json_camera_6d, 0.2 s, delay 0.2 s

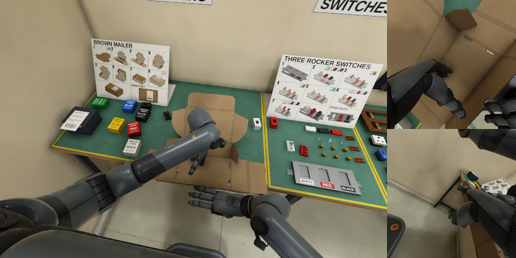R 80 295 635, -19 56 81, -91 -41 7, 75, tips 21 57 116, 33 143 96, 6 153 102, -22 144 97. L 9 147 699, -31 92 23, -29 14 -95, 96, tips 17 10 122, 29 -105 124, 6 -104 124, -18 -104 121. Base. Head 10 52. Camera 1515, 0 -62 -79
{"right": {"position": [0.080, 0.295, 0.635], "rotation": [-0.368, 0.722, -0.586, -0.910, -0.410, 0.066], "gripper": 0.075, "thumb": [0.021, 0.057, 0.116], "index": [0.033, 0.143, 0.096], "middle": [0.006, 0.153, 0.102], "ring": [-0.022, 0.144, 0.097]}, "left": {"position": [0.009, 0.147, 0.699], "rotation": [0.906, 0.358, -0.226, -0.291, 0.137, -0.947], "gripper": 0.096, "thumb": [0.017, 0.010, 0.122], "index": [0.029, -0.105, 0.124], "middle": [0.006, -0.104, 0.124], "ring": [-0.018, -0.104, 0.121]}, "base": [0.000, 0.000, 0.000], "head": [0.175, 0.907]}

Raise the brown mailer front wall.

{"right": {"position": [0.089, 0.264, 0.635], "rotation": [-0.384, 0.721, -0.577, -0.920, -0.351, 0.174], "gripper": 0.075, "thumb": [0.021, 0.057, 0.116], "index": [0.034, 0.143, 0.096], "middle": [0.006, 0.153, 0.101], "ring": [-0.022, 0.147, 0.094]}, "left": {"position": [0.003, 0.164, 0.707], "rotation": [0.904, 0.364, -0.224, -0.333, 0.269, -0.904], "gripper": 0.096, "thumb": [0.017, 0.010, 0.123], "index": [0.030, -0.116, 0.118], "middle": [0.006, -0.104, 0.124], "ring": [-0.018, -0.104, 0.121]}, "base": [0.000, 0.000, 0.000], "head": [0.175, 0.906]}
